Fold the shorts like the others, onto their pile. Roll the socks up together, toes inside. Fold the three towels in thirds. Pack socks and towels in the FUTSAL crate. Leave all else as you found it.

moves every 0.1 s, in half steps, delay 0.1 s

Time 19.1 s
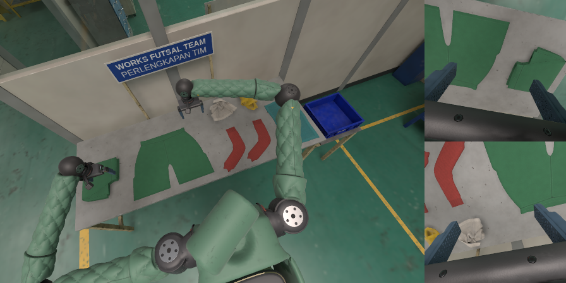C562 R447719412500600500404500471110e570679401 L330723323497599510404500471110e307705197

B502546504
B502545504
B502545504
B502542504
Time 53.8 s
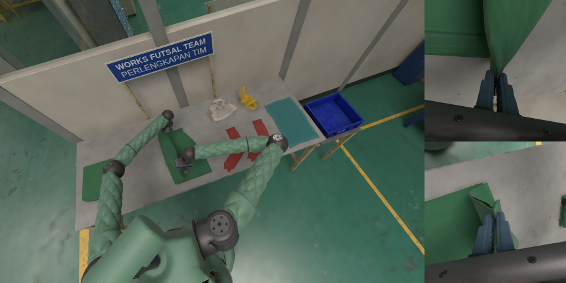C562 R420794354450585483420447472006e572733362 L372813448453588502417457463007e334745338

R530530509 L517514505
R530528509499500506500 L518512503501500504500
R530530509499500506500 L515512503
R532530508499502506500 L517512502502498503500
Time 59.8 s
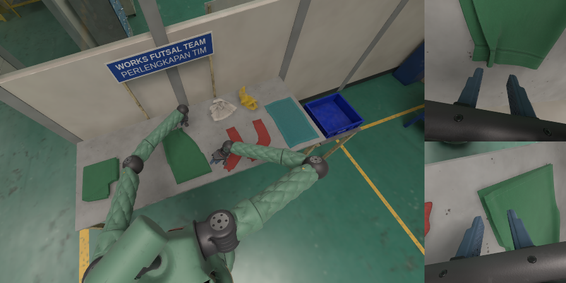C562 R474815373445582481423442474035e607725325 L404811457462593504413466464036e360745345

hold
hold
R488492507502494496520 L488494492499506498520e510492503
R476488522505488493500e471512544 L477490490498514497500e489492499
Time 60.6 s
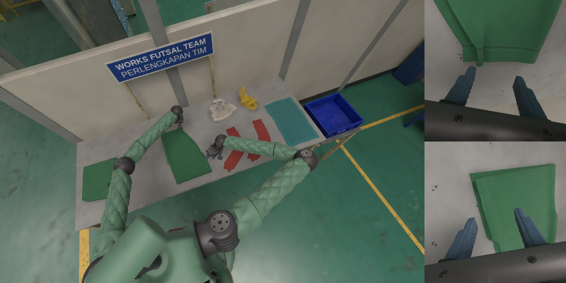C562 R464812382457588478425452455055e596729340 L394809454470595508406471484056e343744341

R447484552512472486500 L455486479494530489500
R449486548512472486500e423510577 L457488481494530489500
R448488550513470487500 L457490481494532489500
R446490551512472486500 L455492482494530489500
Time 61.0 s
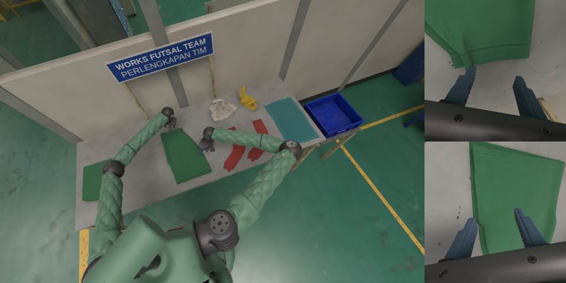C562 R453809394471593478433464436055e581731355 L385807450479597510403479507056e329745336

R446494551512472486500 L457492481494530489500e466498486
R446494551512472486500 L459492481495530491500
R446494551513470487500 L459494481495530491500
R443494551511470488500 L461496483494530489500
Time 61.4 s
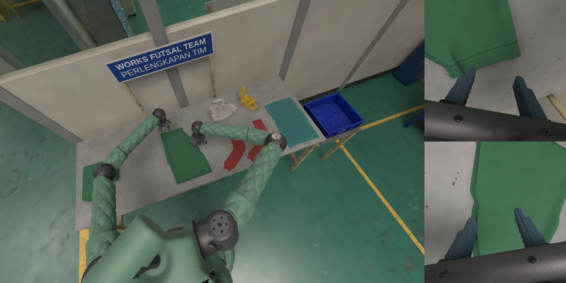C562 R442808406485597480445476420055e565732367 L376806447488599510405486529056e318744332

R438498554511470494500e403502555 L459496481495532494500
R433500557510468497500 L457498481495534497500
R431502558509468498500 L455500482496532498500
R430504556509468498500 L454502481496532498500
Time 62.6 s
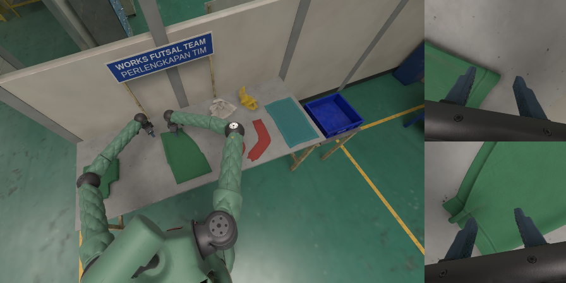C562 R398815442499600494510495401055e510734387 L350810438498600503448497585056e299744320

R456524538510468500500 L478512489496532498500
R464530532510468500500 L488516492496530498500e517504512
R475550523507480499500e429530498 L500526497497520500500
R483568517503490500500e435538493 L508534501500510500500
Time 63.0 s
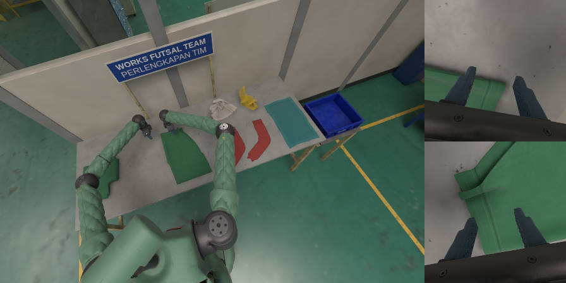C562 R390823450500600500531500405055e498737388 L347815437500600500466500594056e298745319

R490566510 L514536502500504500500
R497550505 L510526500
R500522500 L507510499
hold
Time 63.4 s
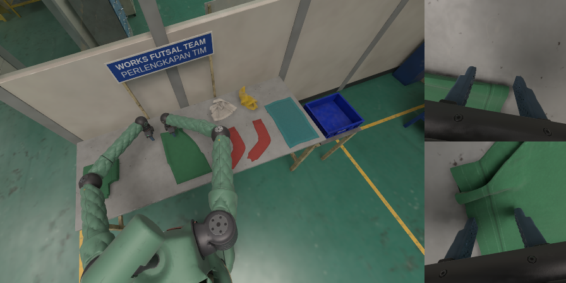C562 R389835451500600500532500405055e493743386 L349821438500600500468500595056e301748320

hold
hold
R499498498
R499498498
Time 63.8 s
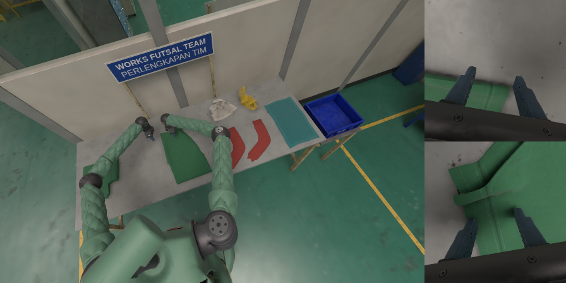C562 R389835451500600500532500405055e493743386 L349821438500600500468500595056e301748320

L502498499
R502496499 L504498499
hold
R502496499
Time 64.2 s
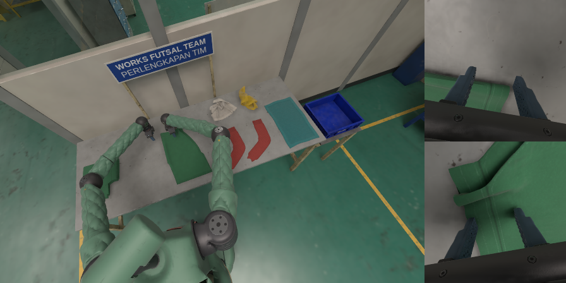C562 R389835452500600500532500405055e493743386 L350821438500600500468500595056e301748320

hold
hold
R504498499 L504500499
R510498500 L511504501
R517498502 L518510503
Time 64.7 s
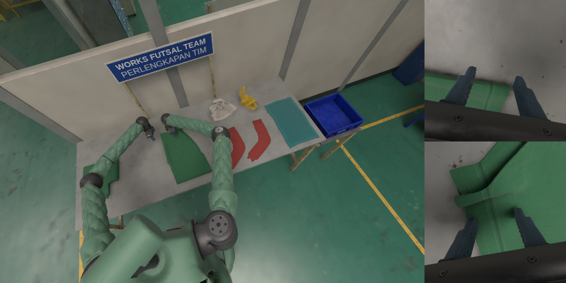C562 R390835452500600500532500405055e494743386 L351822438500600500468500595056e302748321

R521500504 L522512505
R522500505 L526514507
R521500504 L526512507
R521498504 L528510506
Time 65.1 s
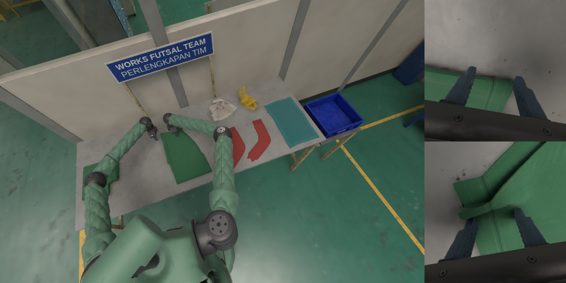C562 R394836453500600500532500405055e497743386 L356825440500600500468500595056e307750323

R518498503 L526508507
R515496503 L529506508
R517498502 L529506508
R518498503 L526506507
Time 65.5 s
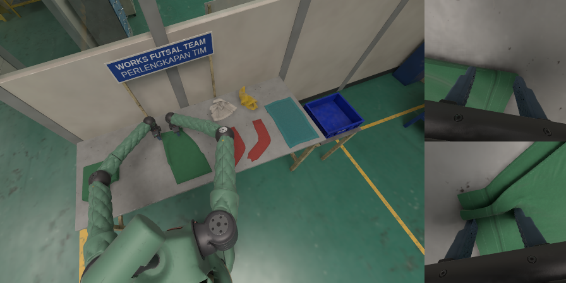C562 R398836454500600500532500405055e500743386 L362828442500600500468500595056e312752326

R515498503 L528506506
R511496501 L524502504
R507496499 L515500503
L506498501
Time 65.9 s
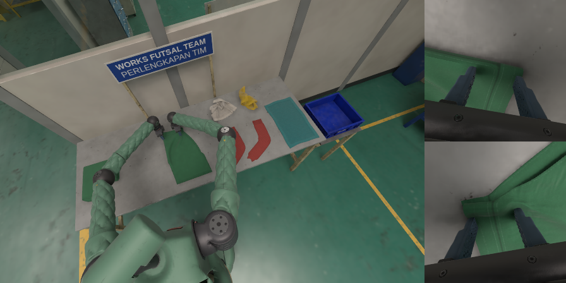C562 R401836455499600500532500405055e502743386 L367829444500600500468500595056e316753328

hold
hold
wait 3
R500496497 L499496496
hold
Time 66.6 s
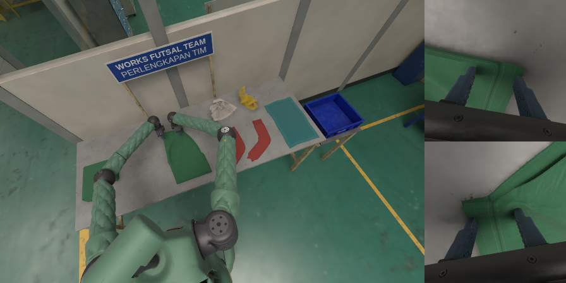C562 R401836455500600500532500405055e502743386 L367829444500600500468500595056e316753328

hold
hold
R500494497 L504504499e530502515
R503494498e477502500 L510512500
R504496499 L514516502
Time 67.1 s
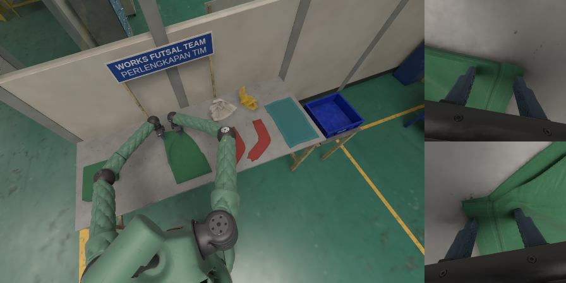C562 R401836455500600500532500405055e502743386 L368830444500600500468500595056e317752329

R506496501 L514516502
L507510499
hold
hold
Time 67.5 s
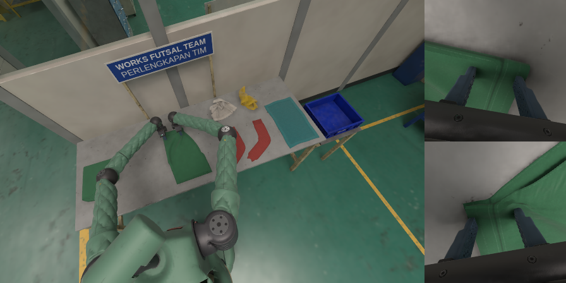C562 R402836456499600500532500405055e503742386 L370834445500600500468500595056e319754329

hold
R499498498 L500502497
R499504498 L500514497
R499508498 L500520497
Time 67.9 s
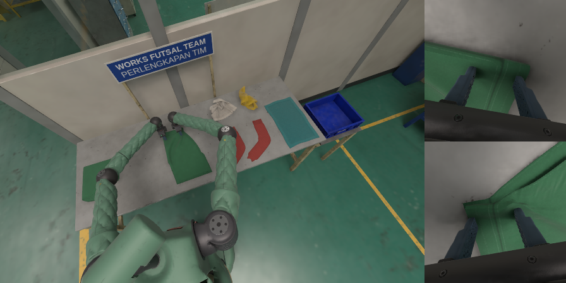C562 R402836456500600500532500405055e502742386 L370834445500600500468500595056e320755329

R500508497 L499512498
R500506497 L499504498
L499504498
hold
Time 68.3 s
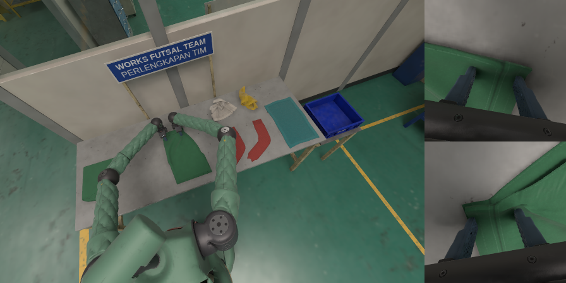C562 R402837456499600500532500405055e502743386 L370837445500600500468500595056e321756329

hold
R500506497
L499504498
hold
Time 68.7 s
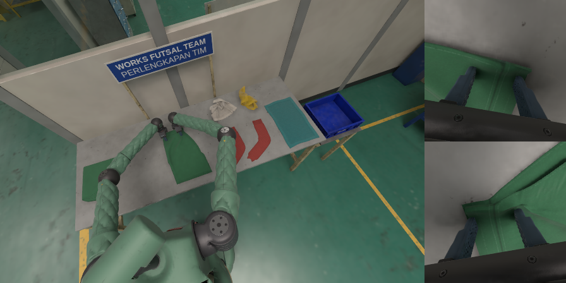C562 R402837456500600500532500405055e502743386 L370837445500600500468500595056e321756329

hold
hold
R500506497500500500490 L499504496500500500490
R500504497500500500490 L499504496500500500490
R500504497500500500490 L498504497500500500490
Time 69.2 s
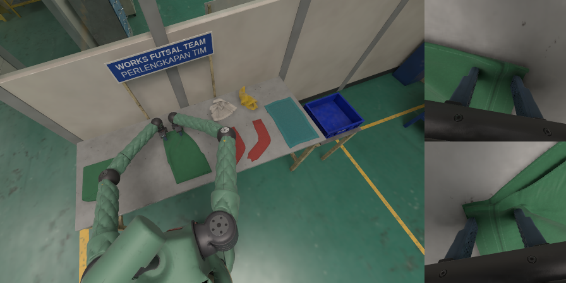C562 R402837456499600500532500405050e502743386 L370837445500600500468500595047e322756329

R500504497502500499490 L498502497500500500490
R502504496499500498490 L498502497500500500490
R501504494499500498490 L499504496
L499504496500500500497
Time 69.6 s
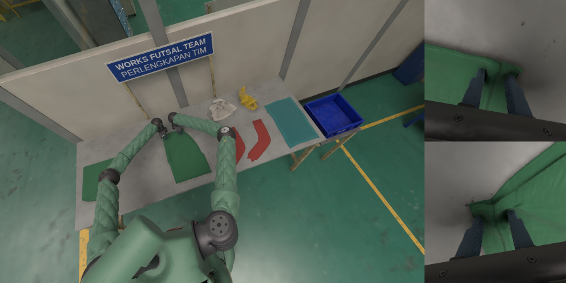C562 R401837456500600500532500405031e501743386 L370837445500600500468500595030e321756329

R502504496500500500497
hold
R502506496
hold
hold
R502504496
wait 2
R502504496499500498490 L498502497500500500490
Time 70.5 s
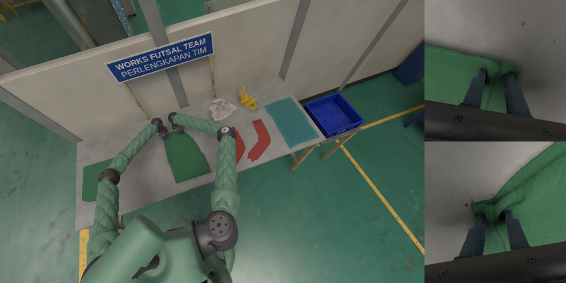C562 R401837456499600501532501405029e502743386 L370837445500600501468499595028e321756329

R502504496499500498490 L496504495500500500490
R501506494499500498490 L498504494500500500490
R501506494500500500490 L496504495500498500490
R502506496500500500490 L498504497500498500490
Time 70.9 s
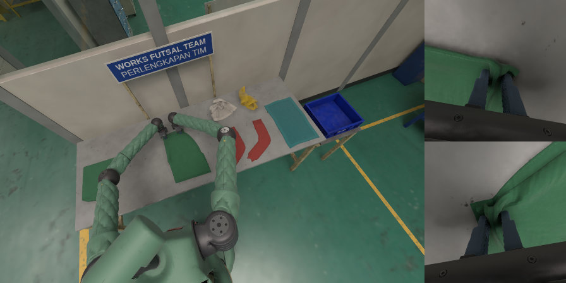C562 R401837456500600501532501405013e502743386 L370837445500600501468499595015e321756329

R500506497499500498493 L498506497497500500493
R500506497499500498493 L498506497497500500493
R500506497500500500494 L496508495500500500494
R503506498500500500494 L496506495500500500494
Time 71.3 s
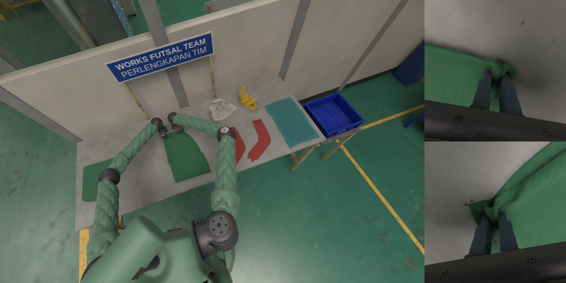C562 R401837456500600501532501405011e501744386 L370836445500600501468499595012e321756329

R503506498499500498494 L496506495500500500494
L496504495
R502504496
hold
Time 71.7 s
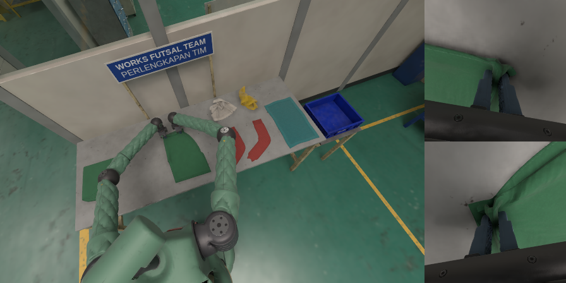C562 R401837456500600500532500405011e501744386 L370836445500600501468499595012e321756329

hold
R503504498500500500540
R503504498500500500540
R502504496500500500540
R502502496500500500540
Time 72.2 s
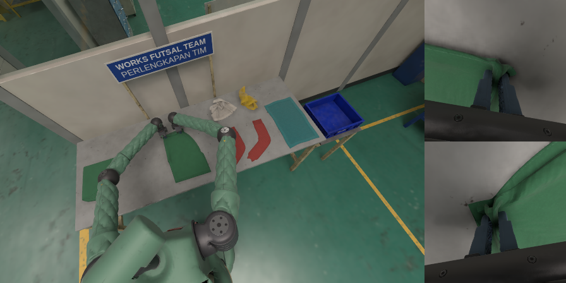C562 R401837456499600500532500405011e502744386 L370836445500600501468499595012e321756329

R502502499502500499540
R502504499500500497540
R500502497499500498525
hold
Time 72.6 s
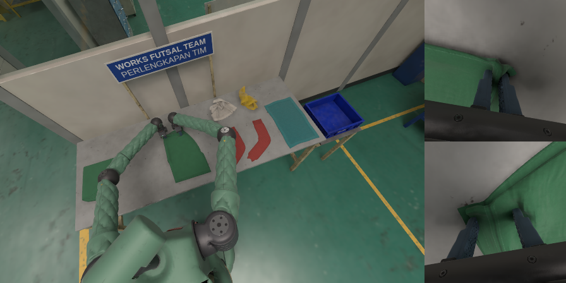C562 R401837456500600500532500405051e501744386 L370836445500600501468499595012e321756329

L499506496
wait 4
R502504496
hold
hold
R500496497500500500500
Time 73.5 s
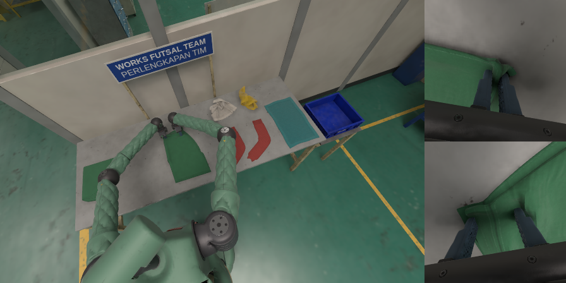C562 R401837456500600500532500405055e502744386 L370836445500600501468499595012e321756329

R502492499
R502488499
R502482499499500498500
R500484503492500496500
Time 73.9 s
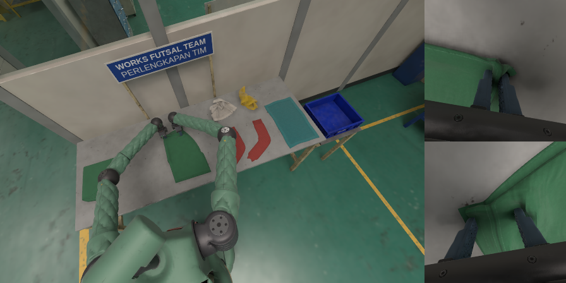C562 R402836456500600500532500405056e502743386 L370836445500600501468499595012e321756329

R496492508488500494500
R493500508489500496500
R497502505493500498500
hold
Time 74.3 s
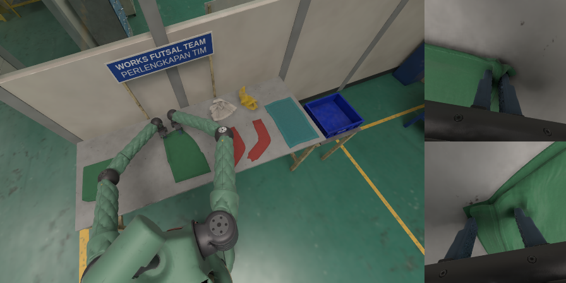C562 R401835458502600493532492406056e496744386 L370836445500600501468499595011e321755329

hold
hold
hold
R497494500500500500516
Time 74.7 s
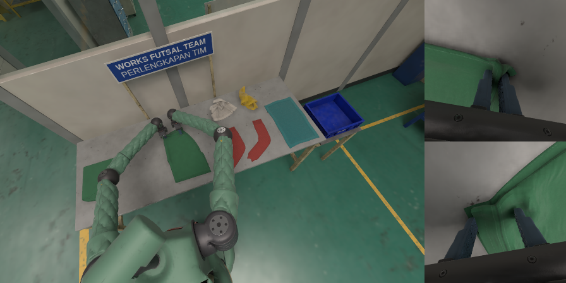C562 R401835458503600492532492406056e496744386 L370836445500600501468499595012e321755329

R496490501
R493488503
R491488505
R491494505
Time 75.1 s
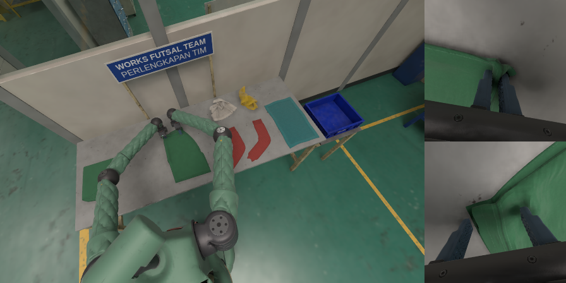C562 R400834459502600492532492406072e495743386 L370836445500600501468499595011e321755329

R493502503
R493508501
R496506498502500499500
hold
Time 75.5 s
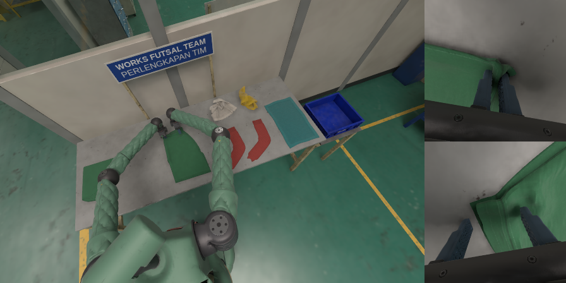C562 R399835460502600492532492406072e492744386 L370836445500600501468499595012e321755329

R500498497
hold
hold
R500502497
R500510497
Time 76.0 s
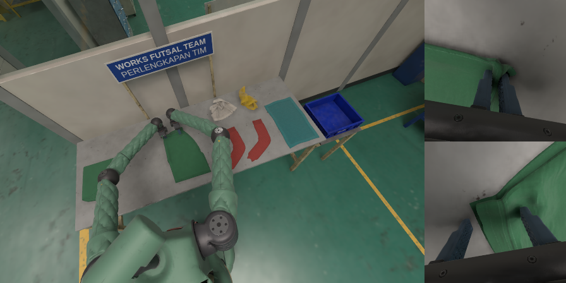C562 R399836460503600492532492406072e492744386 L370836445500600501468499595011e321755329

R499514496
R499512496
R500508497
hold
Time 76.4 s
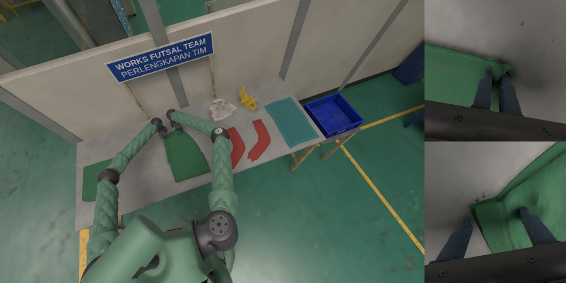C562 R399838460502600493532493406071e492745386 L370836445500600501468499595011e321756329

R500506497497500500500
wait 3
R500504497
hold
hold
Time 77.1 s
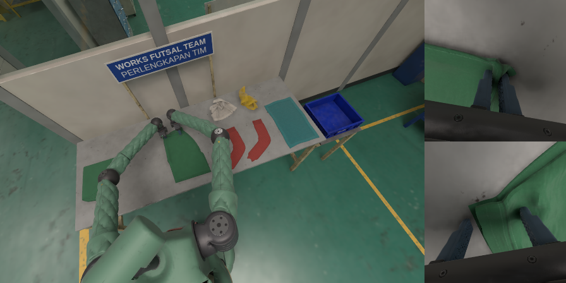C562 R399838460502600493532492406071e492746386 L370836445500600501468499595011e321756329

R501504492497500500483
R505504483496500498500
R505504481495500497500
hold
hold
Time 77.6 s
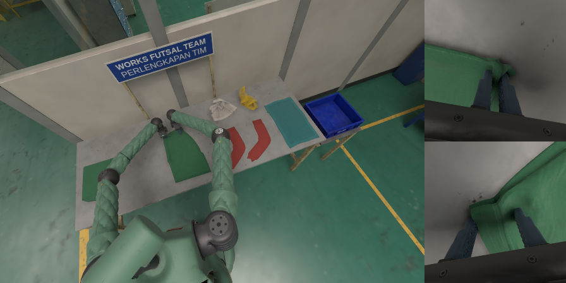C562 R399838458503600492532491406055e493746386 L370836445500600501468499595011e321755329

hold
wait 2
R503502488493500498490
R507502479490500497490
R507502479490500497490
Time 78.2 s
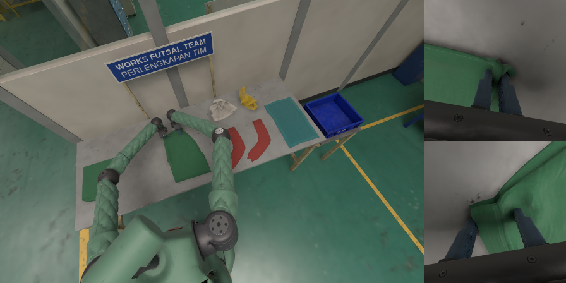C562 R400838458503599490532489406048e493746386 L370836445500600501468499595011e321756329

R506502485493500498490
hold
R502502493498500497500
hold
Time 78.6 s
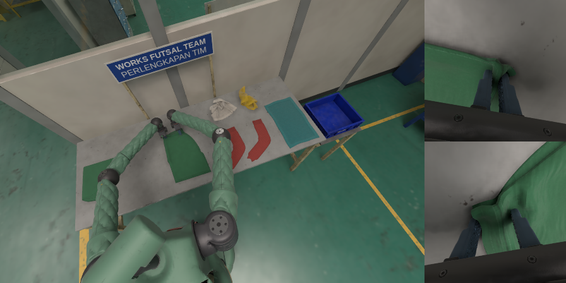C562 R401838456504599487532487406037e493746385 L370836445500600501468499595011e321756329

R501500494499500498497
hold
R500496497500500500500 L499496496500500500500
hold
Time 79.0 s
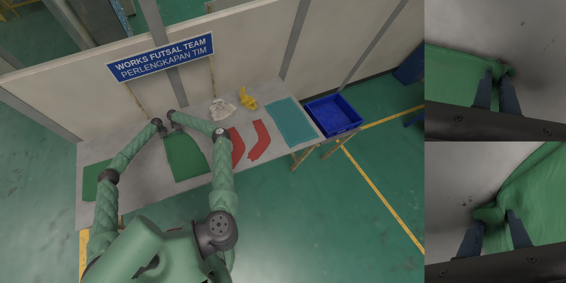C562 R401838456504599487532486406034e493746385 L370836445500600501468499595011e320755329

hold
hold
hold
R499496496500500500490
R501498492500500500490
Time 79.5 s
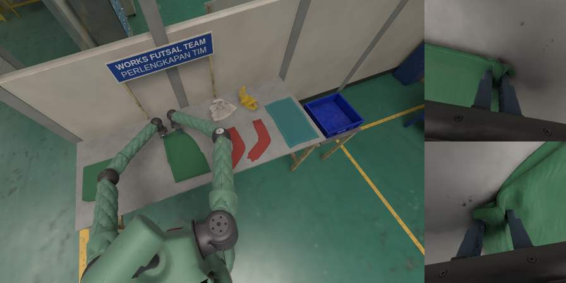C562 R401838456504599487532486406034e494746385 L370836445500600501468499595011e320755329

R503500488502500499490
R503502490502500499490
R501500494500500500490
R499500496500500500490
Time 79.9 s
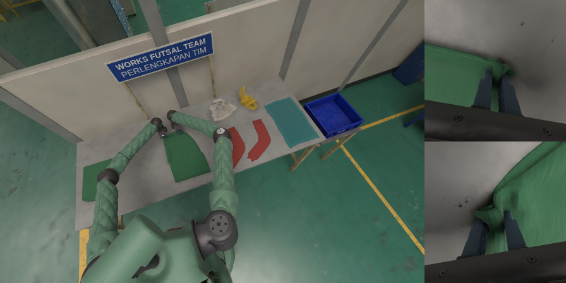C562 R401838454505599487532486406016e495746385 L370836445500600501468499595011e320755329

R500502497500500500492
R499500498500500500494
R499500498502500499495
R499500498502500499495
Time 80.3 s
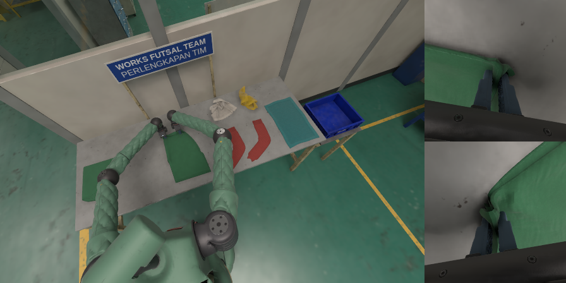C562 R401838454504599486532486406010e495746385 L370836445500600501468499595011e320755329

R500500497501500502495
hold
hold
R501486494504500499500 L501488492
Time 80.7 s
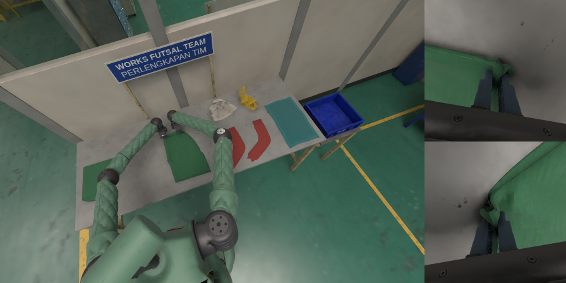C562 R401838454504599487532486406009e495746385 L370836445500600501468499595011e320755329

R501468489508500501500 L503474485
R505446483515500503500 L505454478
R508432478518500506500 L507436474
R508424475515500506500e537470504 L509426470
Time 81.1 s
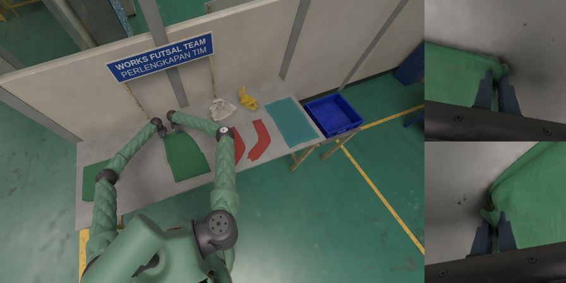C562 R402831452503600494532494405009e506742386 L371830442500600501468499595010e315753327

R509424473510500503500e524470504 L509430467497500500500
R506428469e515474503 L507436467
R506432469e514476502 L508436468
R509430470 L509434467
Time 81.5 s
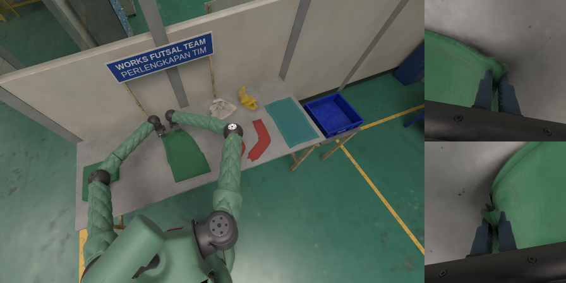C562 R404816446501600501532500405009e514733387 L373815436500600500468500595010e308748325

R509428467 L509432467e488472502
R511428466 L510430464e488474502
R511428466 L508428465e490478500
R511426466 L511432466e496484501
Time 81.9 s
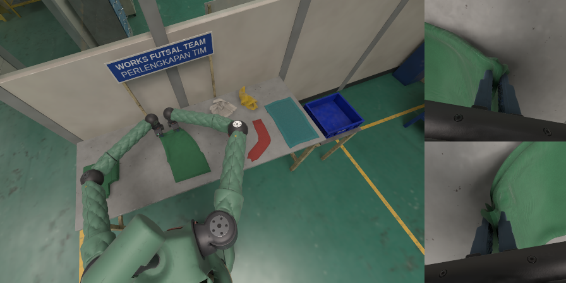C562 R406802440501600500532500405009e521727386 L375802429500600500468500595010e303742323

R509428467 L509430470e497480502
R508428468 L506430469e495476504
R509430470500502503500 L508430471500502500500
R509428470500504503500 L508430471
